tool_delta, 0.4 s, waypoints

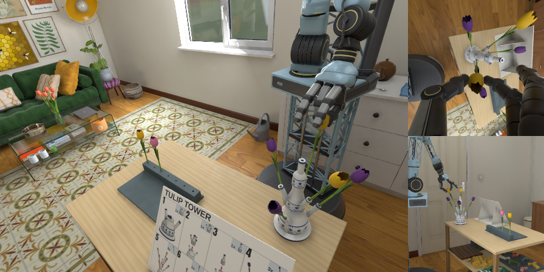R 340 385 623, -26 92 -30, -78 -38 -49, 28, tips 0 -26 175, 30 94 176, 0 25 178, -30 94 176. Base. Camera 776, -6 54 84, 99 11 0

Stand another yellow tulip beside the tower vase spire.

R500500511500500500485t500514496i500501500m500477491r500501500
